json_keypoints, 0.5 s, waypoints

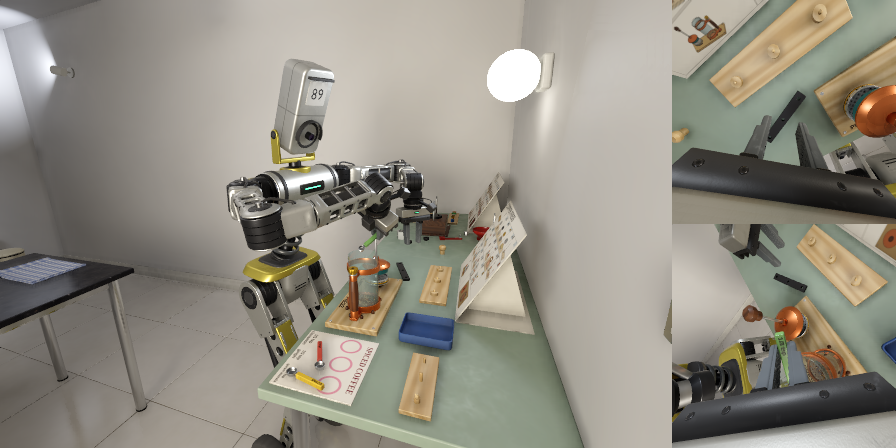R 343 11 1032, -34 57 -74, 87 -9 -48, 11. L 341 259 942, 0 1 -100, -55 -83 0, 35. Base. Camera 818 -798 1314, -59 76 -26, 80 60 -5
{"right": {"points": [383.8, -58.3, 1121.3, 328.8, 12.1, 1039.7, 356.2, 9.3, 1024.8]}, "left": {"points": [341.3, 258.4, 1061.5, 325.9, 236.2, 941.4, 356.2, 282.0, 941.6]}, "base": [0.0, 0.0, 0.000]}

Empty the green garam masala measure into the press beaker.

{"right": {"points": [336.7, 21.9, 1127.1, 322.1, 26.7, 1007.2, 349.8, 19.4, 1007.0]}, "left": {"points": [341.5, 258.7, 1062.0, 326.2, 236.4, 941.9, 356.5, 282.2, 942.1]}, "base": [0.0, 0.1, 0.000]}
